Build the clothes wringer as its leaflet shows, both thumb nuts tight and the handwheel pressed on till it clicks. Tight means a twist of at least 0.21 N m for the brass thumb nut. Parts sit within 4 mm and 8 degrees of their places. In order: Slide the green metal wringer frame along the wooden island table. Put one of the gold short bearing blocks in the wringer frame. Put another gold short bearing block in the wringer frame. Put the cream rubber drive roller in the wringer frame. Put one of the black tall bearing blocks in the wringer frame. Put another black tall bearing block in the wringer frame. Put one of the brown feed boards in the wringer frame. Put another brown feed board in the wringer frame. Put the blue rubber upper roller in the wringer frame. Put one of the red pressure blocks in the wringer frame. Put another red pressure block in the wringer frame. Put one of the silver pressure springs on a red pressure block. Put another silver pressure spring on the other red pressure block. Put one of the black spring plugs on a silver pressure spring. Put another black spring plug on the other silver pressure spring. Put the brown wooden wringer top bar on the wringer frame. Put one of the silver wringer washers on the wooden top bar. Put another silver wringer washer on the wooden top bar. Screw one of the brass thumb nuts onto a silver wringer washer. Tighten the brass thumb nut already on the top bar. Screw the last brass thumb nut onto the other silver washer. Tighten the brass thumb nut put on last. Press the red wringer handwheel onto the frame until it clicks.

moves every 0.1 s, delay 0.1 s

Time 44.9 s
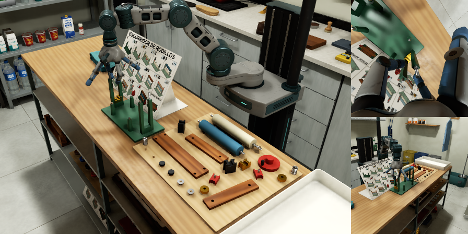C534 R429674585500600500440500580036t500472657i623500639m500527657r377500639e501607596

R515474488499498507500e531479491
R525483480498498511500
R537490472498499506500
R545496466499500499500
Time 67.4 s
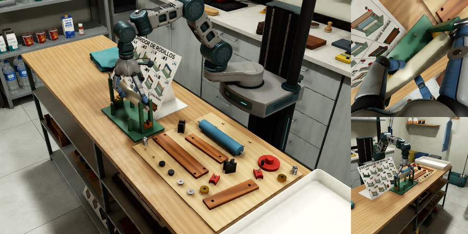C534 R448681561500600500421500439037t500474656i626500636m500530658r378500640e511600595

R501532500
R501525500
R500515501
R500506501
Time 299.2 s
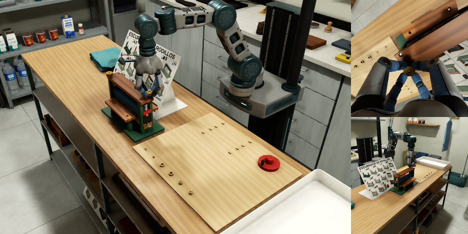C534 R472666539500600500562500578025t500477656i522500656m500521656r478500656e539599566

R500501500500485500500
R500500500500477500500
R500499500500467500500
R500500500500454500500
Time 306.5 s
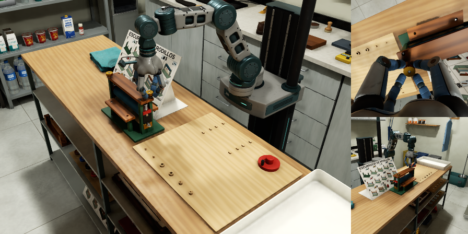C534 R471666539500600500541500591036t500473657i527500657m500528657r473500657e539598566

R500500500500446500500r499500500
R501500500500441500500
R500500500500439500500
R499499500500439500500
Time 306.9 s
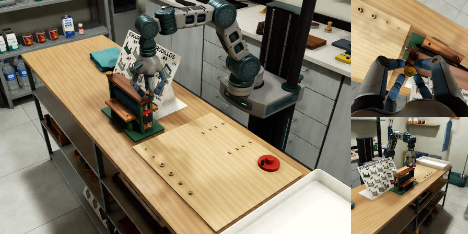C534 R472666539499600500463500593038t500472657i529500657m500528657r472500658e539598567

R500500500501440500500
R500500500501440500500
R500500500500439499500
R500500501500439499500
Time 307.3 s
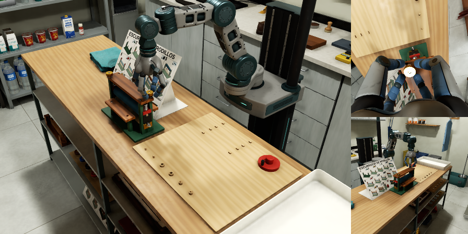C534 R472666539499600500404499529038t500472657i529500657m500528657r471500658e538596568

R500500501500440499500
R500499500500440500500
R500500500500439500500
R500500500500439500500
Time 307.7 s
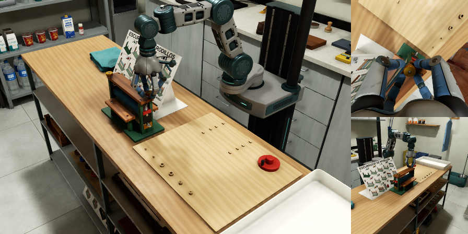C534 R472666539500600500417500444038t500472657i529500657m500528657r471500658e536595571

R500500500500440500500e498500502
R500500500501440500500
R500500500501440500500
R500500500500440500500
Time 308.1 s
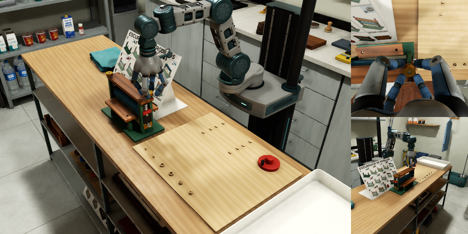C534 R472666539500600500493500400038t500472657i529500657m500528657r471500658e535595573

R500500500500439500500
R500500500500439500500
R500500500500440500500
R500500501500440500500
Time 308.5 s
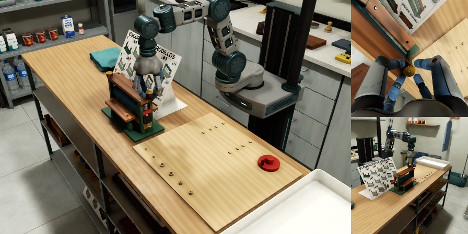C534 R471666539500600500573500432038t500472657i529500657m500528657r471500658e534594576

R500499500500439500500
R500499500500439500500
R500500500500444500500
R500500500500465500500
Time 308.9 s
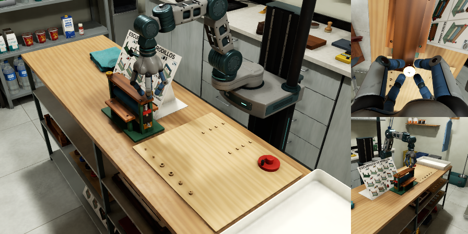C534 R471666539500600500599500514038t500472657i529500657m500528657r471500658e531594579

R500500500500487500500
hold
hold
R500500501500502500500t500505500i496500500m500496500r505500500
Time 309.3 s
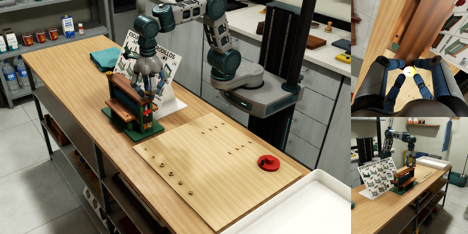C534 R472666539500600500594500535038t500472657i529500657m500528657r471500658e531594580

R500500500500505500500
R500500500500509500500t500505500m500496500r505500500
R500500500500514500500t500505500i496500500m500496500r505500500
R500500500500522500500t500505500i496500500m500496500r505500500
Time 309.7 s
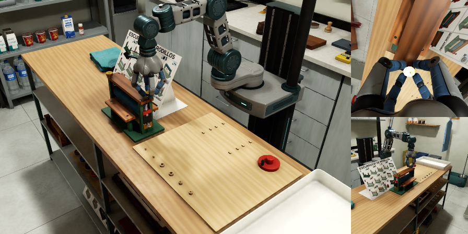C534 R471666539500600500597500526029t500477658i525500657m500524657r476500658e531594580

R500500500500530500500t500501500m500496501r501500500e504500493
R500500501500543500500t500499499i496500500m500499500
R501500500500554500500t500505498i497500499m500496498r506500497
R500500500500560500500t500510496i491500496m500490495r513500494
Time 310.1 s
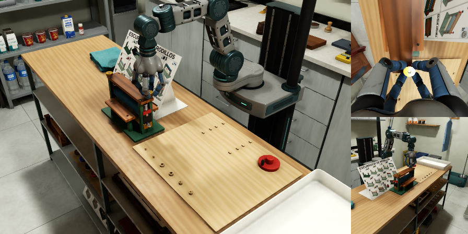C534 R471666539500600500596500473026t500477658i522500657m500522658r477500658e532594578

R500500500500561500500t500513495i486500493m500484492r519500491
R500500500500561500500i486500493m500484492r519500491
R500500500500560500500t500512495
R500499500500560500500
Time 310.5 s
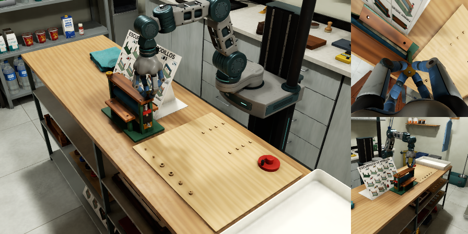C534 R471666539500600500539500408023t500480657i521500657m500521657r479500657e534594575

R500499500500561500500
R500500500500561500500
R500500500500560500500
R500500500500560500500
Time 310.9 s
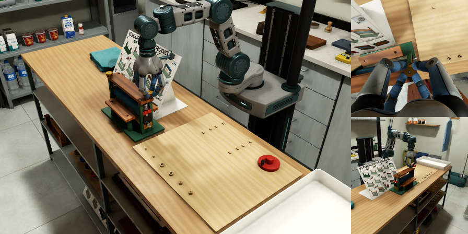C534 R471666539500600500453500412023t500480657i521500657m500521657r479500657e535595573

R500500500500561500500e505503492
R500499500500561501500
R500500500500560501500
R500500500499560500500
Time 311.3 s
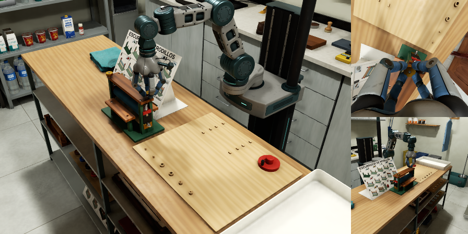C534 R471666539500600501402500482023t500480657i521500657m500521657r479500657e537596569

R500500500499561500500
R500500500500561500500
R500500500500560501500
R500500500500560501500
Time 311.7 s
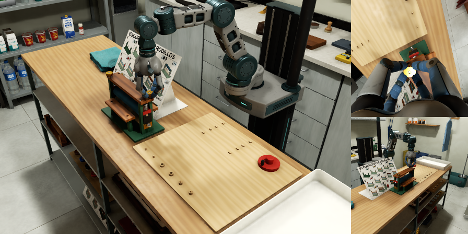C534 R471667539500600500424500565023t500480657i521500657m500521657r479500657e537597568

R500499500500561500500
R500500500500561500500
R500500501500560501500
R500499501500560501500i486500493m499484492r517500492
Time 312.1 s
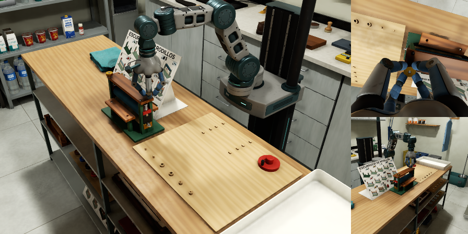C534 R471667539500600500504500600023t500480657i521500657m500521657r479500657e538598566

R500500500500557500500
R500500500500536500500
R501499500500513500500
Rt500510496i488500494m499486493r515500493
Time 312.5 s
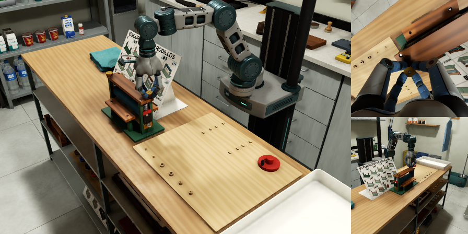C534 R471667539500600500563500577023t500480657i521500657m500521657r479500657e538599566

R500500501500500500500t500508497i491500496m499489495r512500495
Rm499489495
Rt500506497i493500497m499492496r509500496
R500500500500498500500t500502499i498500499m500497499r503500499
R500500500500496500500t500499500i501500500m500501500r499500500
R500500500500492500500t500497500i503500500m500503500r497500500
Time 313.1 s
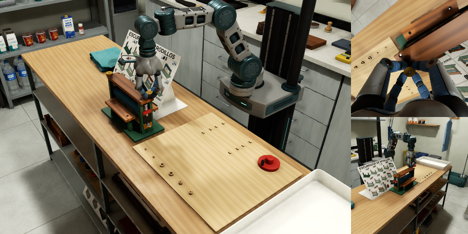C534 R471667539500600500563500578024t500479658i522500657m500522657r479500658e539599566

R500500500500487500500t500495500i505500500m500505500r495500500
R500500500500478500500t500493499i507500500m500507500r493500499
R500500500501469500500i504500500m500504500r495500499
R500500500501456500500t500498500r498500500e501500499
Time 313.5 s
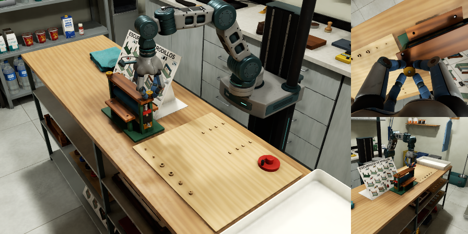C534 R471667539500600500546500589034t500473658i527500657m500526657r474500658e538598566

R500500500500446500500
R501500500500441500500
R500500501500439500500
R500499500500439499500
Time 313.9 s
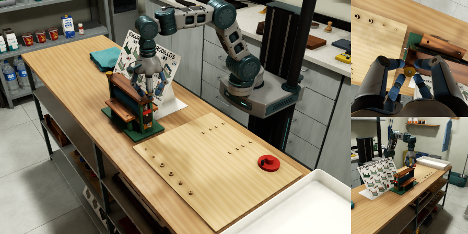C534 R472667539499600500474500597038t500471658i528500657m500528657r472500658e538598567

R500499500500440499500
R500500500500440500500
R500500500500439500500
R500500500500439500500e498499502
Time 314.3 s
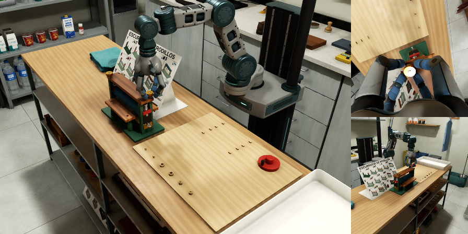C534 R472666539500600500408500540038t500471658i528500657m500528657r472500658e538596569

R499500501500440500500
R500500500501440500500
R500500500501440500500
R500500500500439499500
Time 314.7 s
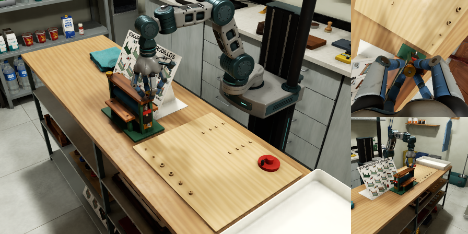C534 R471666539499600500412499453038t500471658i528500657m500528657r472500658e537596570

R500500500500439499500
R500500500500440500500
R500500500500440500500
R500500500500440500500
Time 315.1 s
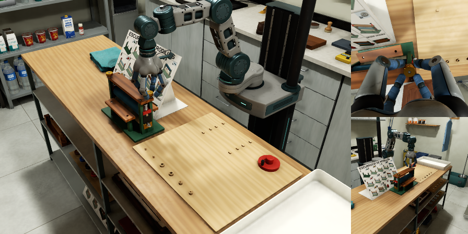C534 R471667539500600500482500402038t500471658i528500657m500528657r472500658e535595573

R500500500500439500500
R500500500500439500500
R500499500500440500500e498500504
R500499500500440500500
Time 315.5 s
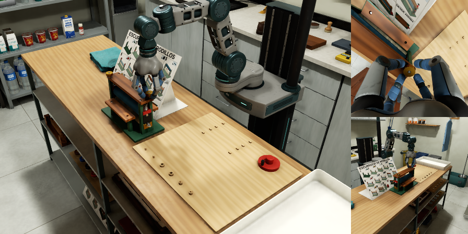C534 R471667539500600500566500425038t500471658i528500657m500528657r472500658e533594576

R501500500501440500500
R500500501501440500500
R500500501500443500500
R500500500499464500500
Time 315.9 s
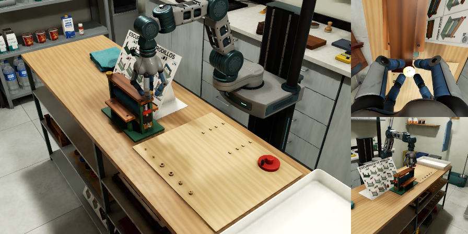C534 R472666539500600501600500503038t500471658i528500657m500528657r472500658e532594578

R500500500500487500500
hold
hold
R500500500500502500500t500505500i496500500m500495500r506500500
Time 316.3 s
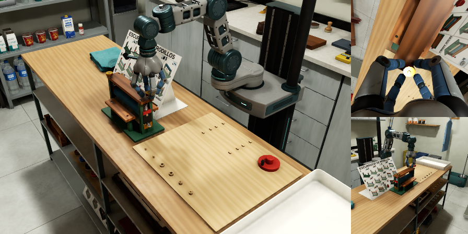C534 R471667539500600501594500535038t500471658i528500657m500528657r472500658e531594580

R500500500500505500500
R500500500500509500500t500505500i496500500m500495500r506500500
R500500500500514500500t500505500i496500500m500495500r506500500
R500500500500522500500t500505500i496500501m500495500r506500500
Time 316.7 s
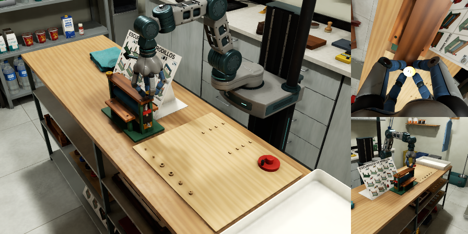C534 R472667539500600501596500528029t500476658i525500657m500524657r477500658e531594579

R500500501500531500500t500500499i496500500m500495500r501500499
R500500501500543500500t500502499i499500499m500498499r504500498
R500500501500554500500t500507497i493500496m500493496r510500495
R500500500500559500500t500512495i488500494m500487493r517500492
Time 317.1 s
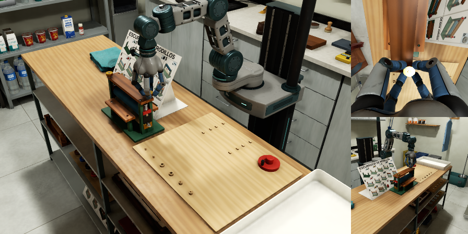C534 R472666539500600501599500483025t500477658i522500658m500521658r478500658e532594578

R500500500500561500500t500513494i485500492m500483491r520500490
R500500500500561501500i485500493
R500499501500560501500i486500493m500484492e507501490
R500499501500560500500r519500491
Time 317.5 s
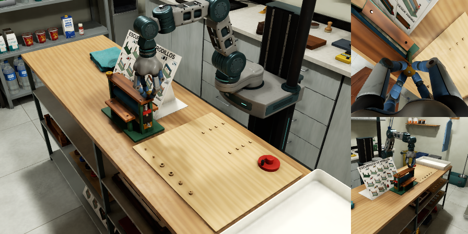C534 R471667539500600500549500413022t500479657i521500656m500520657r480500658e534595575

R500499500500561500500
R500499501500561500500
R501499501500561500500
R501500500500560500500
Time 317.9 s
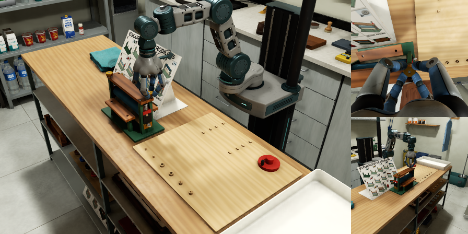C534 R471667539500600500463500407022t500479657i521500656m500520657r480500658e536595572

R501499500500560500500
R501499500500561500500
R501500500500561500500
R501499500500560501500
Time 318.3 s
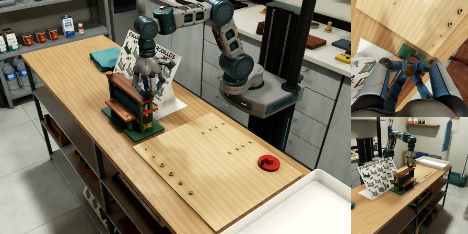C534 R471667539500600501404500471022t500479657i521500656m500520657r480500658e536596570

R501499500500560501500
R500500500499560500500
R500500500499560500500
R500499500500561500500
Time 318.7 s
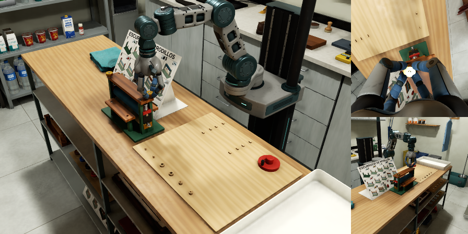C534 R471667539500600500417500556022t500479657i521500656m500520657r480500658e537597568

R500499500500561501500
R500500500500560501500
R500500500500560501500
R500499500500561500500
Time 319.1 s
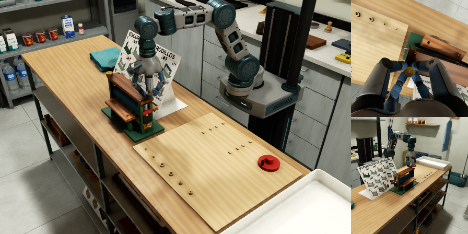C534 R471667539500600500492500600022t500479657i521500656m500520657r480500658e538598567

R500499500500557500500
R500500500500536500500
Rt500511495m499484492
R500499500500502501500m499484492
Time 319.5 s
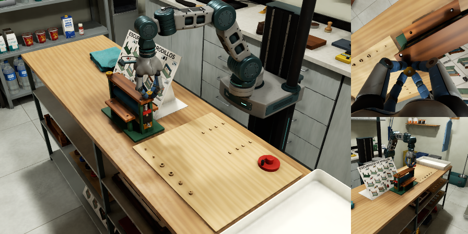C534 R471667539500600500562500578022t500479657i521500656m500520657r480500658e538599566

Rt500508497i491500496m499489495r514500494
Rm499489495
Rm499489495r514500493
Rm498488495
R500500500500499500500t500504498i495500498m499494497r507500497
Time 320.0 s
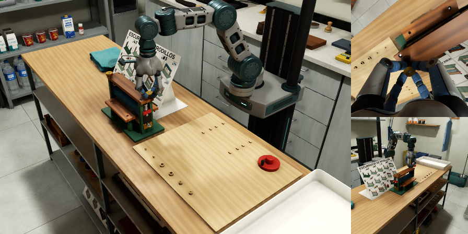C534 R471667539499600500564500577023t500479657i521500657m500521657r479500658e539599566

R500500500500498500500t500499500i499500500m500500499r500500501
R500500500500494500500t500498500i502500500m500502500r498500500
R500500500500489500500t500496500i504500500m500504500r496500500
R500500500500483500500t500494500i507500500m500506500r492500499
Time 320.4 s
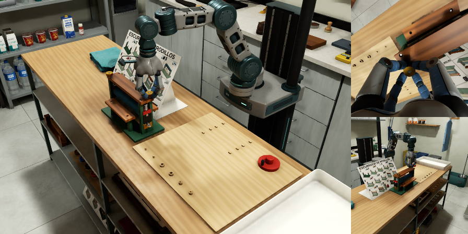C534 R471667539499600500559500581027t500477658i523500657m500523657r477500659e539599566

R500500500500475500500e500502498
R500500500500464499500i503500500r496500499
R501500500501452500500
R500500501500446500500
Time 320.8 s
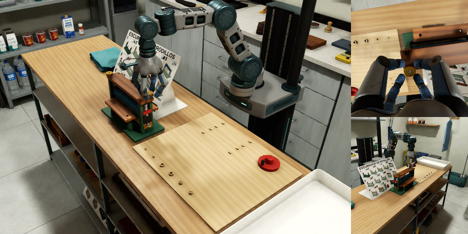C534 R472667539500600500518500598038t500471658i529500657m500528657r471500658e539599566

R500500501500444500500r501500500
R500500500500443500500
R500499499500443500500
R500500500500443499500
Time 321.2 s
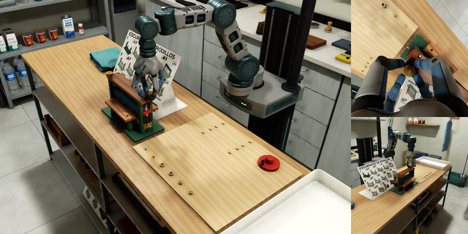C534 R472667539499600500440500580038t500471658i529500657m500528657r472500657e538598567

R500500500500443499500
R500500501500444500500
R500500501500444500500
R500500500501444500500
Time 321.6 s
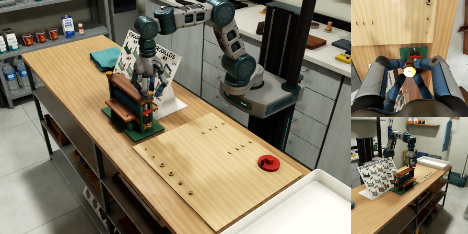C534 R472667539500600500400500508038t500471658i529500657m500528657r472500657e537596569

R499500500500444500500
R500500500500443500500
R500500500500443500500
R500499500500443500500
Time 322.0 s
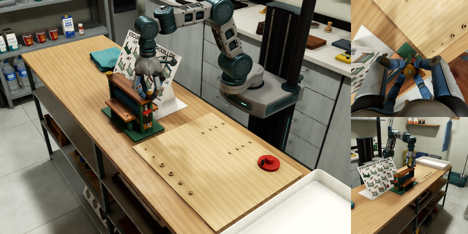C534 R472667539499600500427500431038t500471658i529500657m500528657r472500657e536595571

R500500500501444500500e498499502
R500500500501444500500
R500500499500443499500
R500500500500443499500
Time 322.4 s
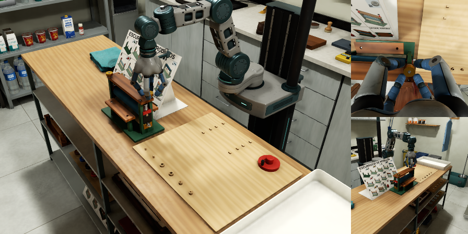C534 R472667539499600500502500400038t500471658i529500657m500528657r472500657e535595573

R500500501500444500500
R501500500500444500500
R500500500500443500500
R499500501500443500500e498499504
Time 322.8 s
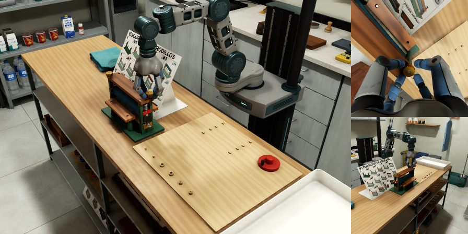C534 R472667539500600500576500435038t500471658i529500657m500528657r472500657e533594576

R500499500500444500500
R501499499500456500500
R500500501500478500500
hold
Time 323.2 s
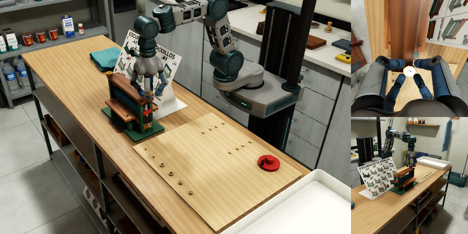C534 R472667539500600500600500500038t500471658i529500657m500528657r472500657e532594578

hold
R500500499
R500500500500501500500t500506500i496500500m500496500r505500500
R500500500500503500500
R500500500500507500500t500506500i496500500m500496500r505500500
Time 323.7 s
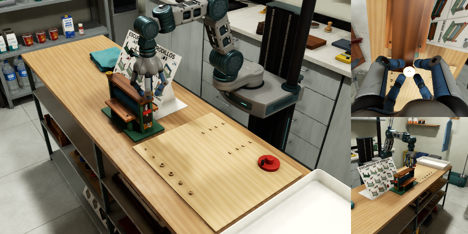C534 R471667539500600500600500501036t500473658i528500657m500528657r473500658e532594578

R500500500500511500500t500506499i496500500m500495500r505500500
R500500500500517500500t500501499i496500500r505500500
R500500500500525500500i496500500m500495500r501500500
R500500501500537500500t500504499i497500499m500497499r504500498
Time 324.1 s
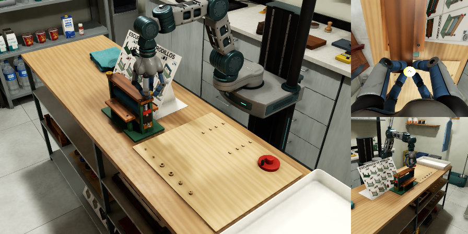C534 R471667539500600500599500485026t500478658i523500657m500523658r478500658e532594578

R500500501500549500500t500510496i489500495m500489495r513500494
R500500500500556500500t500515493i482500490m500481489r522500488
R500500500500558500500t500516492i479500489m500478488r524500487
R501499500500558500500
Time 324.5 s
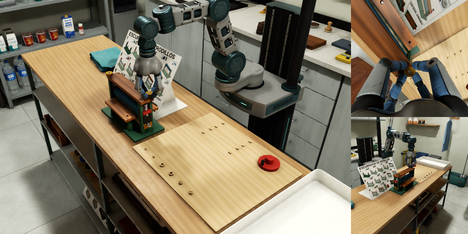C534 R471667539500600500568500427023t500479657i521500657m500521657r479500657e533594576

R501499500500558500500r522500488
R500499500500559500500i481500490
R500499500500559500500
R500499500500558500500
